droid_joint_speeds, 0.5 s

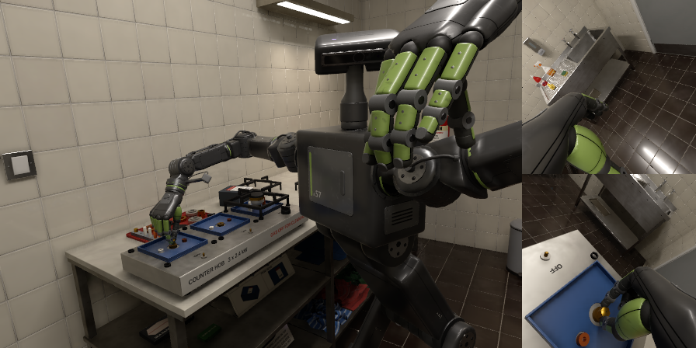R joints 63 90 -70 113 100 -48 -22, 407 -361 958, 1 0 -100, 77 64 1, 3, tips 10 34 125, 20 59 126, 6 45 72, -10 41 63, -21 40 57. L joints 27 114 16 101 114 -90 16, 325 427 1301, 0 0 -100, -100 0 0, 96, tips 15 12 123, 21 -106 124, 4 -106 125, -13 -107 122, -28 -104 102. Torso joints 430. Base. Camera 598 635 1350, -44 -87 -21, -88 46 -6

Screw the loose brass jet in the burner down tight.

[0.00, 0.00, 0.00, 0.00, 0.00, 0.00, 0.00, 0.90, -0.001, -0.025, 0.002, -0.005, 0.027, 0.003, 0.000, 0.000, 0.000, 0.000, 0.000, 0.000, 0.000, 0.000, 0.000, 0.00, 0.00, 0.00, 0.00, 0.00, 0.00, 0.00, 0.00, 0.000, 0.000, 0.000, 0.000, 0.000, 0.000, 0.000, 0.000, 0.000, 0.000, 0.000, 0.000, 0.000, 0.000, 0.000, 0.000, 0.000, 0.000, 0.000]
